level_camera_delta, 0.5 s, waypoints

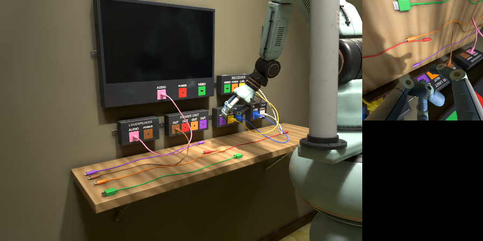R 187 231 1088, -60 80 4, -80 -60 6, 33, tips 0 28 102, 20 11 146, -20 11 146. Base. Camera 1171, 0 22 98, 100 1 0

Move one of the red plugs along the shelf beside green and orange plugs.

R436599461501444496499t500500500i500500500m500500500 B500500500
